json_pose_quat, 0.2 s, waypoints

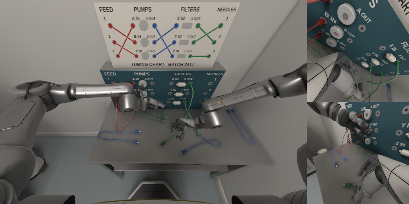R 420 -124 109, -40 48 -78, 84 54 -10, 17, tips 16 27 122, 18 74 123, 7 47 80, -11 44 71. L 559 -62 223, -1 -95 -31, -80 -18 57, 17, tips 16 -28 122, 17 -74 124, 7 -47 80, -11 -43 71. Base. Head 0 46. Camera 136 0 686, 69 0 -72, 0 -100 0
{"right": {"position": [0.420, -0.124, 0.109], "rotation": [0.311, -0.467, -0.819, -0.118], "gripper": 0.017, "thumb": [0.016, 0.027, 0.122], "index": [0.018, 0.074, 0.123], "middle": [0.007, 0.047, 0.080], "ring": [-0.011, 0.044, 0.071]}, "left": {"position": [0.559, -0.062, 0.223], "rotation": [0.528, 0.721, -0.364, 0.261], "gripper": 0.017, "thumb": [0.016, -0.028, 0.122], "index": [0.017, -0.074, 0.124], "middle": [0.007, -0.047, 0.080], "ring": [-0.011, -0.043, 0.071]}, "base": [0.000, 0.000, 0.000], "head": [0.001, 0.802]}

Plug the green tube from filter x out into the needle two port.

{"right": {"position": [0.423, -0.099, 0.076], "rotation": [0.249, -0.407, -0.872, -0.107], "thumb": [0.016, 0.027, 0.123]}, "left": {"position": [0.556, -0.033, 0.200], "rotation": [0.464, 0.688, -0.500, 0.248], "thumb": [0.015, -0.027, 0.123]}}
